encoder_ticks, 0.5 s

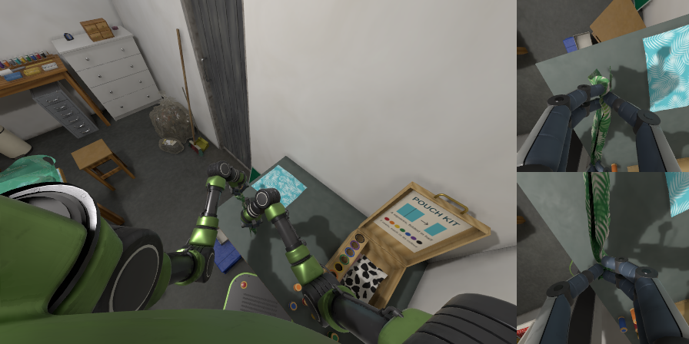R joints -39 6 94 40 -94 101, 369 106 153, 0 0 -100, 55 -83 0, 0, tips 0 -8 145, 12 7 145, -12 6 145. L joints 7 4 96 35 -82 118, 527 211 153, 0 0 -100, 55 -83 0, 0, tips 0 9 145, 12 -7 145, -12 -6 145. Torso joints 780. Base. Camera 104 17 976, 56 12 -82, 22 -98 0
1601,2120,3116,2501,976,3195,0,0,-8,145,12,7,145,-12,6,145,2125,2097,3146,2450,1118,3386,0,0,9,145,12,-7,145,-12,-6,145,780,0,0,2048

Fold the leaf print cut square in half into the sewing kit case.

1562,2085,3168,2467,1071,3338,0,0,-6,144,12,4,145,-12,5,145,2098,2123,3124,2479,1051,3303,0,0,6,144,12,-5,144,-12,-4,144,780,0,0,2048
